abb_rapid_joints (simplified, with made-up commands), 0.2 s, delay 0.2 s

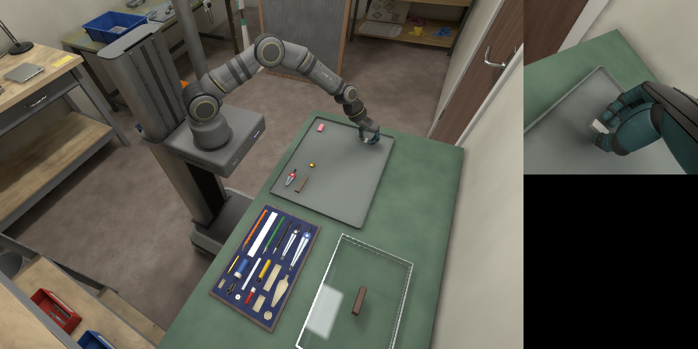R joints -52 60 -21 75 -21 20 63, 549 317 20, 0 0 -100, 100 1 0, 19, tips 13 24 104, 18 55 105, 3 55 106. Torso joints 567. Base. Camera 628 -493 799, -37 49 -79, 87 49 -11
MoveAbsJ [-52.1,60.4,-21.1,75.2,-21.1,20.1,63.4], v10, fine, tool0;
g_MoveTo 19.0;
Set_thumb [12.7,23.5,104.2];
Set_index [17.9,55.2,105.3];
Set_middle [3.4,55.1,105.7];
Set_torso [566.8];
Set_base [0.0,0.0,0.0];

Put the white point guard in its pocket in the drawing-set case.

MoveAbsJ [-52.3,60.7,-21.2,75.1,-21.1,19.9,63.6], v10, fine, tool0;
g_MoveTo 12.9;
Set_thumb [12.7,26.5,104.2];
Set_index [17.9,51.2,105.4];
Set_middle [3.4,50.1,104.6];
Set_base [0.1,-0.1,0.0];
